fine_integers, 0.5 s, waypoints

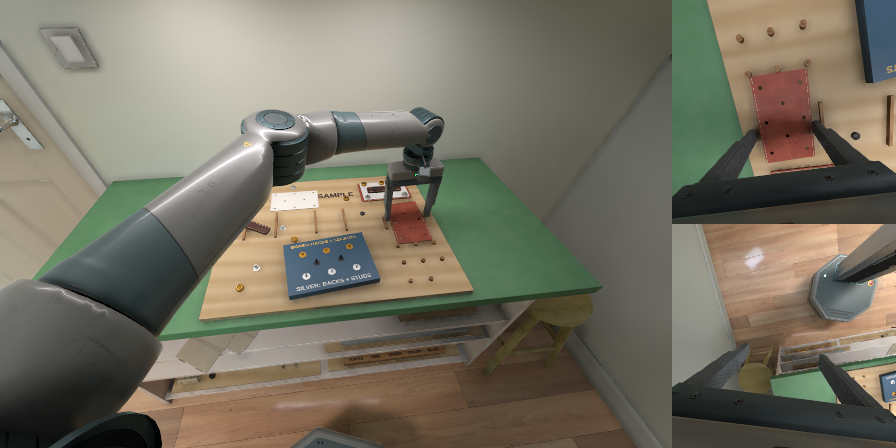R 347 -493 318, 0 0 -100, 0 100 0, 128. L 735 -62 27, 3 -5 -100, -30 95 -6, 104. Base. Head 12 44. Camera 135 15 544, 70 16 -70, 22 -98 0
34721,-49291,31846,-2,-31395,-31,12800,73535,-6224,2722,-4763,30868,-871,10421,0,0,0,2173,7728

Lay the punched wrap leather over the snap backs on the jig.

34719,-49289,31850,-2,-31406,-14,12800,71856,-6827,2761,-4448,30943,-865,10420,-14,9,-2,2173,7728
